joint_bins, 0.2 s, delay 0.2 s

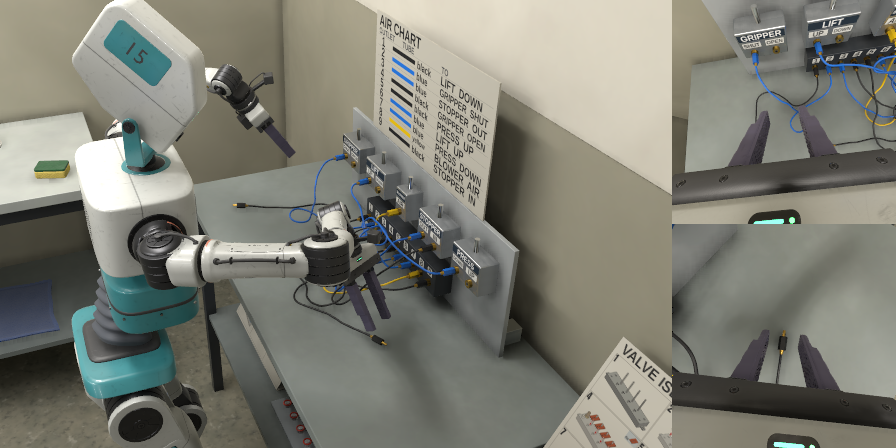R joints 98 34 -110 104 -110 94 133, 502 -252 914, 24 -44 -87, -89 -46 -1, 46. L joints 123 68 -98 126 -96 83 58, 477 278 1117, 58 0 -82, -1 -100 -1, 46. Torso joints 366. Base. Camera -124 -1472 2010, 34 78 -52, 92 -39 1

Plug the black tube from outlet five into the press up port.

126 127 127 127 126 127 129 45 128 128 128 128 128 128 128 93 128 128 128 128
